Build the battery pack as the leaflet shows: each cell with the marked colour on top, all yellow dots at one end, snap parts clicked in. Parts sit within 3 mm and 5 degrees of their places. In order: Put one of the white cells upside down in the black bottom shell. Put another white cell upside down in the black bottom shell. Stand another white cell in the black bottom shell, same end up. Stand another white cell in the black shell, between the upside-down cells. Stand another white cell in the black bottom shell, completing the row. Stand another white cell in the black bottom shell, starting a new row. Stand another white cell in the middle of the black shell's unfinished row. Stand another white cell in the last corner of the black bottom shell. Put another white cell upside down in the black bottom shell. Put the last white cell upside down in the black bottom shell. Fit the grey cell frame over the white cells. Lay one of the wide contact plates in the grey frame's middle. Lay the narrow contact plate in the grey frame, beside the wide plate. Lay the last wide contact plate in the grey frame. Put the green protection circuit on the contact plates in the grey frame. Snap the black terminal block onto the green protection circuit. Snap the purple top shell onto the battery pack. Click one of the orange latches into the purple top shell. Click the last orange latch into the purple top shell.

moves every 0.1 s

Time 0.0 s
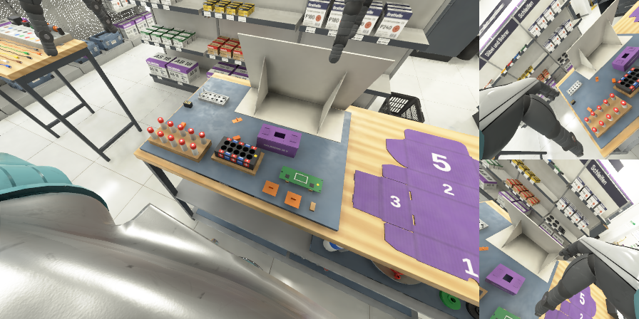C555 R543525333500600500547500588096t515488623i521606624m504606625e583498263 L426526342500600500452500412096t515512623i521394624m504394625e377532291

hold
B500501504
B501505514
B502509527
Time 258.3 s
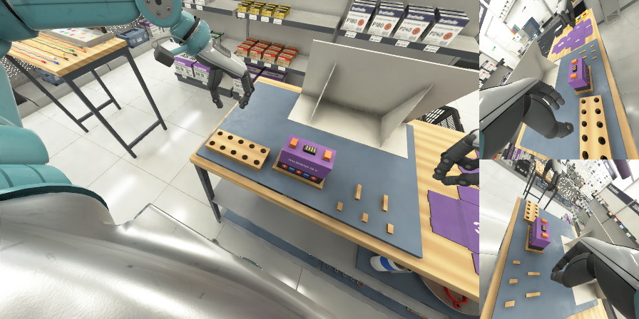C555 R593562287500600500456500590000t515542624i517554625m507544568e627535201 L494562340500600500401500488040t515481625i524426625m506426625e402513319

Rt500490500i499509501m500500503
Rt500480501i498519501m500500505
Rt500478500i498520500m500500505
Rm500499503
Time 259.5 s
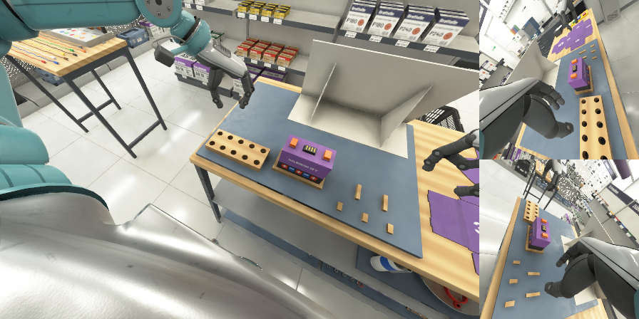C555 R593562287500600500456500590025t515519625i515574626m507544574e627535201 L494562341500600500401500488040t515481625i524426625m506426625e402513319

hold
hold
hold
hold
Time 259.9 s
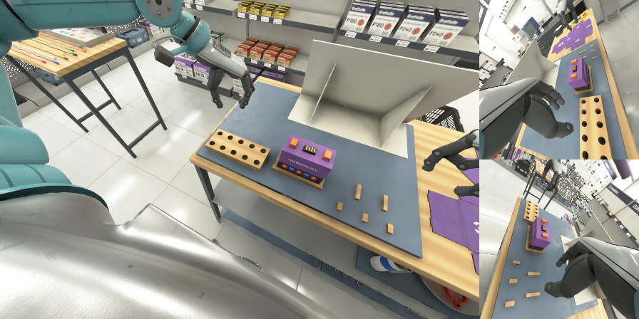C555 R593562287500600500456500590025t515519625i515574626m507544574e627535201 L494562341500600500401500488040t515481625i524426625m506426625e402513319

done
